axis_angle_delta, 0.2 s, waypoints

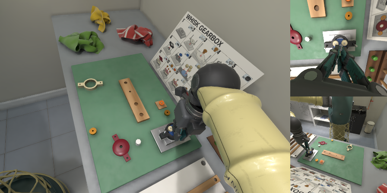R 750 -344 929, 0 0 -100, 75 -66 0, 6. Base. Camera 498 -362 1361, 49 35 -80, 70 -71 12

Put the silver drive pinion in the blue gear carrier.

position: 0.0 0.0 -0.4; gripper: 0.0
base: 0.0 0.0 0.0
